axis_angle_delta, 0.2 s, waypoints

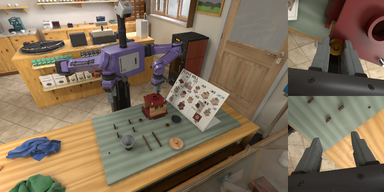R 479 -360 326, 0 0 -100, 71 -71 0, 54. L 427 44 162, 0 0 -100, -3 -100 0, 25. Base. Camera 1103 -638 816, -63 51 -59, 63 77 -1

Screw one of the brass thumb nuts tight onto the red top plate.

right position: 0.1 0.0 -0.1; rotation: -0.75 0.55 0.38 0.1
left position: 0.2 0.0 -0.2; rotation: 0.00 0.00 -1.00 37.3; gripper: 0.0
base: 0.0 0.0 0.0
